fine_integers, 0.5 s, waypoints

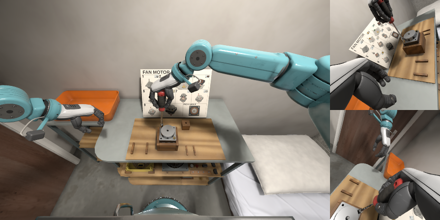R 460 14 263, -4 1 -100, 23 97 0, 18, tips 14 28 124, 23 61 125, 6 61 123. L 398 287 202, -1 -1 -100, -76 65 0, 31, tips 15 -24 124, 24 -70 125, 6 -70 125. Base. Head 0 47. Camera 143 0 575, 68 0 -73, 0 -100 0
46015,1423,26302,-3643,-30755,-135,1784,1429,2834,12359,2304,6138,12477,553,6097,12314,39783,28656,20178,13192,-28400,46,3105,1528,-2362,12412,2412,-6957,12529,595,-6976,12522,0,0,0,-3,8228

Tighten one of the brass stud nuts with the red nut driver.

45861,1582,26088,-18831,-24882,-605,288,1572,4155,11992,2195,5387,12253,609,5629,12159,39812,28673,20183,13196,-28402,35,3066,1455,-2352,12413,2409,-6963,12527,593,-6982,12519,-4,-2,-2,19,8241
